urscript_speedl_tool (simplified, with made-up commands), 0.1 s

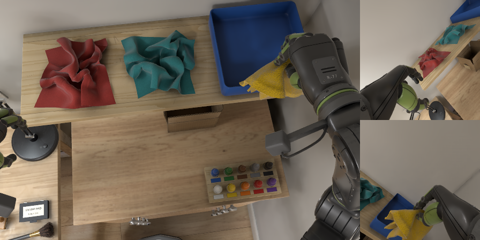R 187 482 273, -6 86 51, -19 -51 84, 1, tips 6 33 124, 23 45 124, 8 53 127, -10 43 56, -22 42 51. L -318 602 158, -2 98 22, -13 21 -97, 48, tips 15 -15 124, 24 -78 125, 6 -78 125, -9 -41 66, -21 -39 60. Base. Camera 1044, 1 95 32, 100 -1 0

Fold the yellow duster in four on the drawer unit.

right: speedl(in_tool([0.088, -0.149, -0.024, 0.00, -0.07, -0.20]), a=5)
right: rq_move(255)
right: set_thumb([0.000, 0.000, 0.000])
right: set_index([0.000, 0.000, 0.000])
right: set_middle([0.000, 0.000, 0.000])
right: set_ring([0.000, 0.000, 0.000])
right: set_little([0.000, 0.000, 0.000])
left: speedl(in_tool([0.000, 0.000, 0.000, 0.00, 0.00, 0.00]), a=5)
left: rq_move(127)
left: set_thumb([0.000, 0.000, 0.000])
left: set_index([0.000, 0.000, 0.000])
left: set_middle([0.000, 0.000, 0.000])
left: set_ring([0.000, 0.000, 0.000])
left: set_little([0.000, 0.000, 0.000])
set_base([0.000, 0.000, 0.00])
